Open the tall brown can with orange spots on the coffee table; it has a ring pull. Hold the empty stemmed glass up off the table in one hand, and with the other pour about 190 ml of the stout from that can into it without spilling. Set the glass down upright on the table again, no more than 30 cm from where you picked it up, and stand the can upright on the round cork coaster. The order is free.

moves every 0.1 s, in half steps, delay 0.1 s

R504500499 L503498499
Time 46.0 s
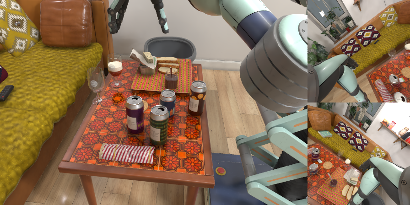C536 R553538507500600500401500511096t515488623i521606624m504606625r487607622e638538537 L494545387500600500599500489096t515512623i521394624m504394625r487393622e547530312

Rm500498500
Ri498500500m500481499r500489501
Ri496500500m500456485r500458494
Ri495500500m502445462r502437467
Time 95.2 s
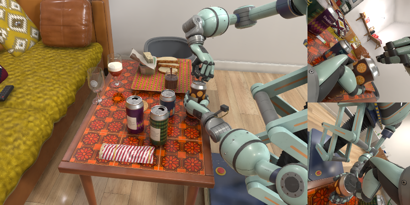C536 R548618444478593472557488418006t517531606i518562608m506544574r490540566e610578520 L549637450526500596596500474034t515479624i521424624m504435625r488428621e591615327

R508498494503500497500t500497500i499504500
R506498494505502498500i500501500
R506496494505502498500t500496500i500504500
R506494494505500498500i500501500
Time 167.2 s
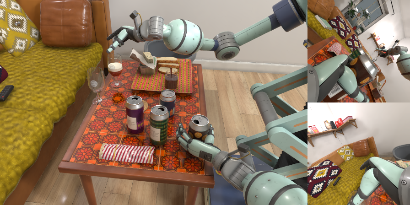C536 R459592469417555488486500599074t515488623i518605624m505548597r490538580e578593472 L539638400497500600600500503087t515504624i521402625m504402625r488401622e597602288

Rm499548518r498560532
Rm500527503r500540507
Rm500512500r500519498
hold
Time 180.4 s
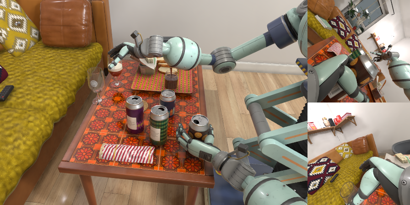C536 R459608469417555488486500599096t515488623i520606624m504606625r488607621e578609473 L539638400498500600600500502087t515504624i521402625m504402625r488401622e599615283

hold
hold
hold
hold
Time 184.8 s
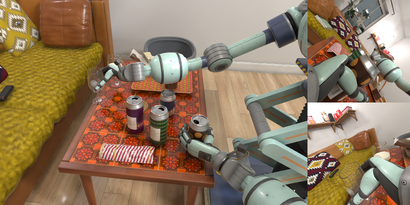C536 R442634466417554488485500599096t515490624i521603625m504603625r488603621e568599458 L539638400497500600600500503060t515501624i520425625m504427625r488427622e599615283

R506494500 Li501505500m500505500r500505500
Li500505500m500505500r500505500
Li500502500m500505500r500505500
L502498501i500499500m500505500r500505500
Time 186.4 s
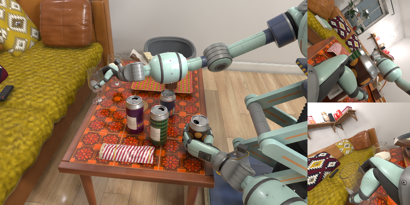C536 R442634466417554488485500599073t515503624i521592626m504591625r488589621e568598458 L539638400497500600600500503039t516494625i521434625m504446625r487440621e599615283

Rt500504500i500497500m500495500r499495500 Lt499486499i499510498m500510497r500503499
Rt500499500i500497500m500495500r499495500 Li500508498
Ri500497500m500499500r500495500 Li500507499
Ri500497500m500501500r500495500 Li500505499
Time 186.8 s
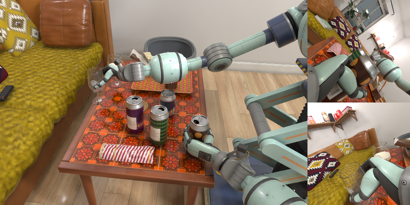C536 R442634466417554488485500599068t515504624i521588626m504586625r487583621e568598458 L538638400497500600600500503032t515490624i520438624m503449625r487443620e599615283

Ri500497500m500501500r500495500
Ri500496500r500495500
Rr501500500
Ri501496500r500501500
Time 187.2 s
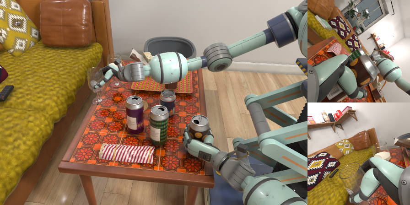C536 R442633466417554488485500599067t515503624i520584626m504587625r487578621e568598458 L538638400497500600600500503032t515490624i520438624m503449625r487443620e599615283

Ri501496500
Rt500506501i500499500m500499500
Rt500514500i499495499m500496499 Lt498488500r500500501
Rt501522499i499491499m500494499r500499500
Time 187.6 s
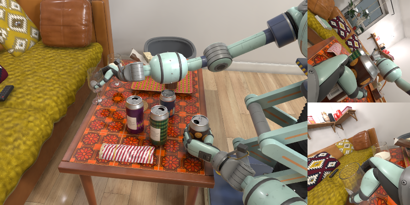C536 R442634466417554488485500599066t515504625i521583626m504586625r487580621e568598458 L538638400497500600600500503032t515490624i520438624m503449625r487443620e599615283

Ri500488499r500498500
Rt501520499i500486499m500493500r500496500 Li500504499r500502499
Rt501520498
Rm500493499
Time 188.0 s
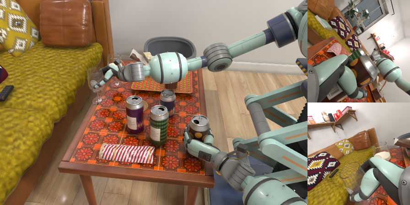C536 R442634466417554488485500599063t516506625i521583625m504585625r487579622e568598458 L538638400497500600600500503032t515491624i520439624m503449625r487443621e599615283

Rt500521498
R509492499 L502496501
R509484499 L502488501
R506468500 L501470503
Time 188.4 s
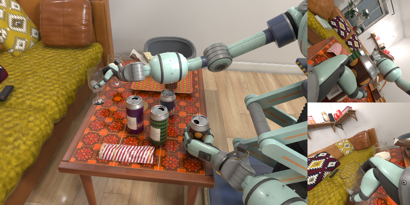C536 R442633466417555488485500599063t515506624i521583625m504584625r487579622e568598458 L538638400498501600600500502032t514491624i520439624m503449625r487443621e599615283

R506446500 L501448503
R508424501 L502432501
R506410500 L501420503
R509410499499496502500e488478515 L499420510500504500500
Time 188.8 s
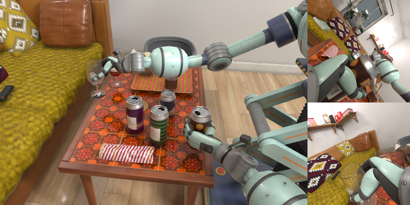C536 R442619466417555488485500599063t515506624i521583625m504584625r487579622e568598461 L538624400497500600600500503032t514491624i520439624m503449625r487443621e598612280

R515420494501490503500e494486523 L496432518498510499500
R525442496504484501500 L493446527498514499500
R534464495504476501500 L492458535499516497500
R544482494506470502500 L491464539499518496500
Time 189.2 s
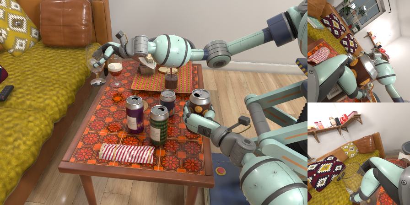C536 R446606465418554479474498597063t515506624i521583625m504584625r487579622e571601469 L537612406507500600600498493032t514491624i520439624m503449625r487443621e587605281

R549492494506466502500 L488466540499518497500
R549496492506464502500 L488466540499518497500t500487500i500503500m502508496
R548494491507464505500 L488466540499520497500
R549494492507464505500 L488466540499520497500
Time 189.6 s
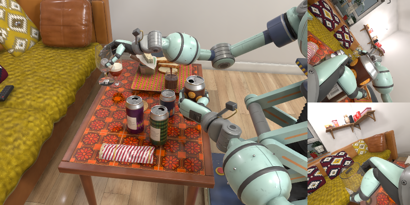C536 R455605463424554464453493588063t515506624i521583625m504584625r487579622e579607479 L535606414519499598598496481032t514491624i521438624m504449625r487443621e578601285

R549496492506464502500 L490466541497518497500m501507497
R549496492506464502500e531488564 L490466541497518497500
R549494492506464502500e529482563 L488466540499518497500
R547494493506464502500 L490466541499518497500
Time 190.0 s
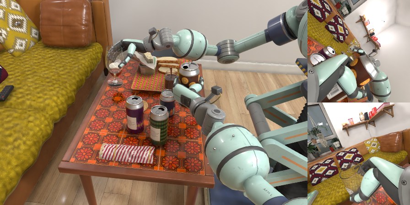C536 R466605460434554448432487572063t515506624i521583625m504584625r487579622e588608493 L532600423533499594594494467032t514491624i521437624m505449625r487443621e567594291

R548494491506462502500 L489464543499518497500
R548494491506462502500 L489466543497518497500t501487500i500505499
R549494492508464503500 L489466543499518497500e471496553
R548494491508464503500 L488464540499518497500
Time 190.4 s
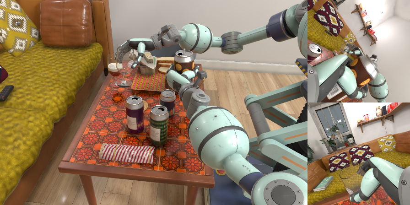C536 R477604457452557433414482547063t515506624i521583625m504584625r487579622e598601509 L530592433548498588588491452032t514490624i521437624m505449625r487443621e558589302

R547494493506464502500 L490468541497518497500
R547494493506464502500 L490464541499518497500
R547492493506466502500 L490466541499518497500t502487500m499506497
R546492490506466502500e502466520 L490466541499518497500
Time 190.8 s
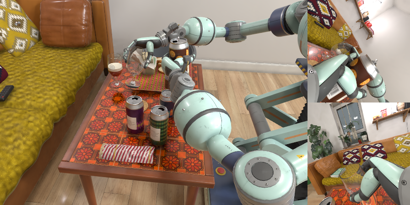C536 R487604455468559426405479525063t515506624i521583625m504584625r487579622e602594517 L528586441558497581581489442032t514490624i521437624m505449625r487443621e554588311

R541492491505468504500e497480509 L493468540499516497500
R534494493503474503500 L495472532499512497500e492512559
R526496492504480501500 L497480520498508499500e498518548
R517496495502488501500 L499490510500506500500e499512534
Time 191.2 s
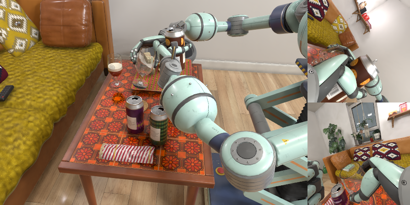C536 R495603453484562423403476502063t515506624i521583625m504584625r487579622e604588521 L526580449567496574573486433032t514490624i521437624m503449625r487443620e550588324

Rt502522499i499488499m500495500r501497499 L501494504
hold
hold
hold
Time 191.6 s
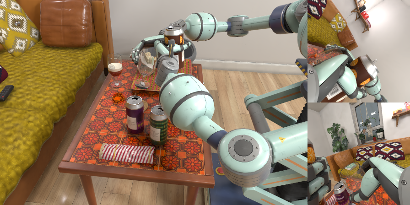C536 R496603453485561423403476500063t516506625i520583625m504584625r487578621e605589521 L526580449568495573572487432032t514490624i521437624m503449625r487443620e550588325

hold
hold
hold
hold
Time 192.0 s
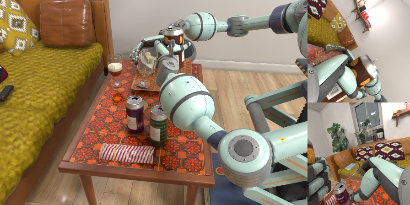C536 R496603453485561423403476500063t516506625i520583625m504584626r487578621e604589521 L526580449568496573572487432032t514490624i521437624m503449625r487443620e550588325

hold
Rt500521498i500487499
L503494499498500499500
L490476499490500486500
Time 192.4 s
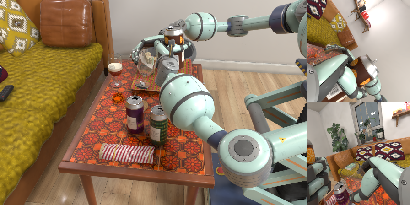C536 R496603453485561423403476500063t516506625i520583625m504584626r487578621e604589521 L526580449568495573572487432032t514490624i521437624m503449625r487443620e550588325

L477460498481500468500
L481470500472500448500e481444512
L496498501463500430500t502482499i500508498m501507498r501500500
L502532501460498425500t502481498i500512498m501509498e492476516
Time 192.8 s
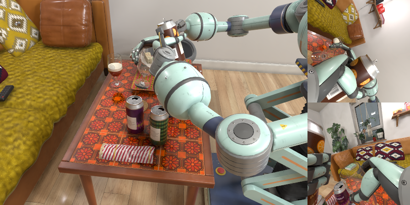C536 R496603453485561423403476500063t516506624i520583625m504584626r487578621e605588521 L522575449565484574559449438032t514490624i521438624m503449625r487443620e546575325

L503556499462498427500e497496522
L507548498469500443500e498506523
L505516498479500463500t502481499i500512497e499508521
R504494499 L504498499488500479500e500506519
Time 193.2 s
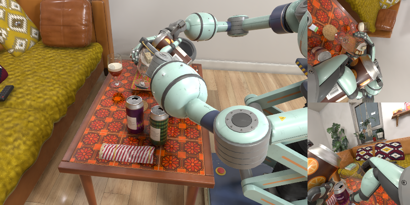C536 R496603453485561422403477500063t516506624i520583625m504584626r487578621e605589521 L521584449555475579530417453030t514489623i521439625m503449626r488443621e546575327

L504498501492500487500
L504498501494500492500
L504494499496500494500
L504492499496500494500
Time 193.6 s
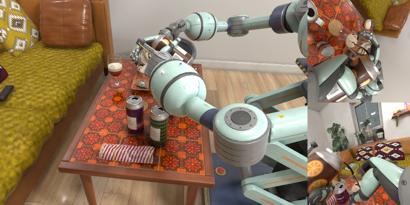C536 R496603453485561423403476500063t515506624i520583625m504584626r487578621e605588521 L521584449553474580522413456030t514489623i522439625m503449626r488443620e545574328

L504492499496500494500
Rt501523498m500493499 L504494499496500494500
L503494499498500495500
L503494499497500497500
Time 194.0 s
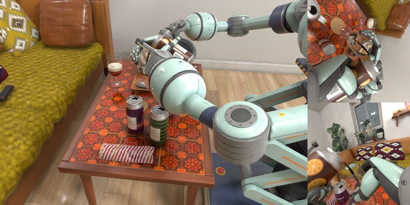C536 R496603453485561423403476500063t515506624i520583625m504584625r487578621e605588521 L522583449552473581519411458030t514489623i522439625m503449626r488443620e545573328

L503494499495500496500
L504494499497500497500
hold
hold
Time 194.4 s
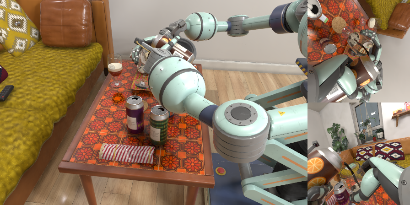C536 R496603453485561423403476500063t516506624i520583625m504584625r487578621e605588521 L522583449552473581516410459030t514489623i522439625m503449626r488443620e545572328

hold
hold
hold
hold
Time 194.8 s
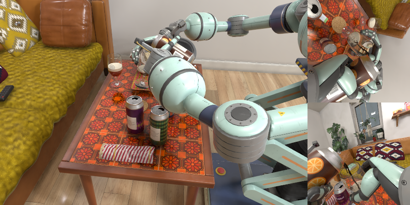C536 R496603453485561423403476500063t516506624i520583625m504584625r487578621e605588521 L522583449552473581516410459030t514489623i522439625m503449626r488443620e545572328

hold
hold
hold
hold
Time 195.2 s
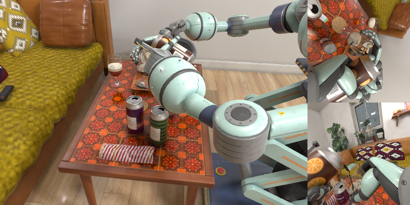C536 R496603453485561423403476500063t516506624i520583625m504584625r487578621e605588521 L521583449552473581516410459030t514489623i522439625m503449626r488443620e545572328

L504496499
L504496499498500499500
L504494499497500497500
L504494499497500497500
